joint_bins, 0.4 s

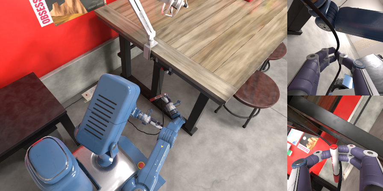R joints 102 -18 54 126 -78 8, 694 156 354, 29 93 22, 54 3 -84, 11, tips 0 -16 129, 12 12 129, -12 13 130. L joints 130 -5 121 113 -77 -30, 503 -4 289, 34 -91 -23, -51 -38 77, 0, tips 0 8 146, 12 -7 148, -12 -3 145. Torso joints 15. Camera -26 -311 1491, 43 40 -81, 71 -70 3

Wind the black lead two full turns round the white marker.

120 127 108 120 139 128 0 128 128 128 128 128 128 128 128 128 169 179 129 45 167 180 0 128 128 128 128 128 128 128 128 128 128
